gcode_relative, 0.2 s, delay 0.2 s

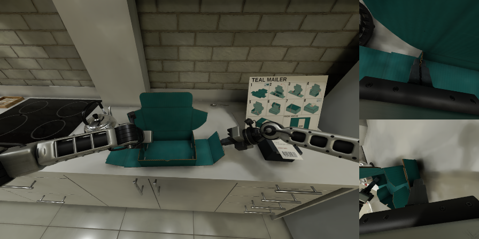R 468 -187 875, 30 63 -72, 0 -75 -66, 0. L 496 166 876, 60 2 -80, 2 -100 0, 2. Base. Head 0 41. Camera 124 0 1324, 75 0 -66, 0 -100 0

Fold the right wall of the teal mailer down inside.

T1 G91 G1 X-0.5 Y24.5 Z6.0 A1.4 B0.1 C0.0 S40.0
T2 G91 G1 X0.0 Y0.0 Z0.0 A0.0 B0.0 C0.0 S0.0
